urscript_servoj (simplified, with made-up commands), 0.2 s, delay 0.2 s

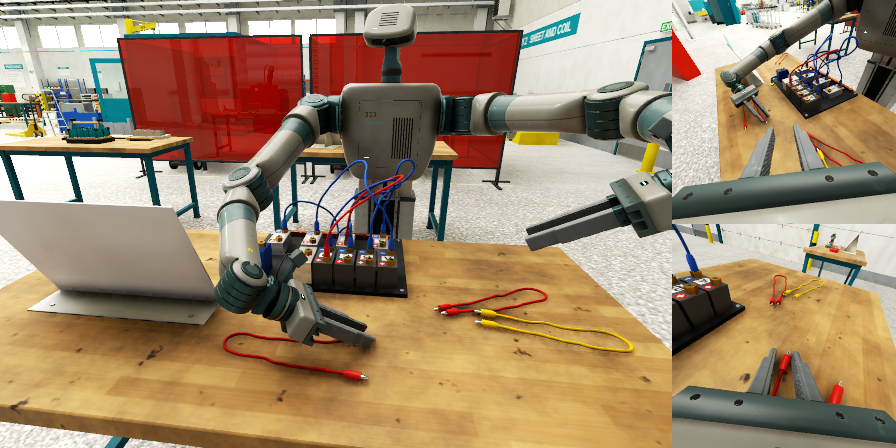R joints 68 18 -74 41 -53 84 -99, 700 -40 878, -32 78 -55, 93 38 0, 28. L joints 98 33 -113 44 -17 97 77, 704 236 1101, -31 -78 -55, -93 36 2, 34. Torso joints 731. Base. Camera 1271 -19 1327, -93 -12 -36, -13 99 0
right: servoj([1.1795, 0.3058, -1.2902, 0.7176, -0.9323, 1.4653, -1.7254])
right: rq_move(198)
left: servoj([1.7098, 0.5843, -1.9785, 0.7692, -0.2938, 1.6906, 1.3372])
left: rq_move(187)
set_torso([0.731])
set_base([0.000, 0.000, 0.0000])

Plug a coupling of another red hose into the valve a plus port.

right: servoj([1.1125, 0.4356, -1.2594, 0.9694, -0.9297, 1.2287, -1.5425])
left: servoj([1.7092, 0.5840, -1.9784, 0.7682, -0.2938, 1.6913, 1.3368])
set_base([0.000, 0.000, 0.0003])
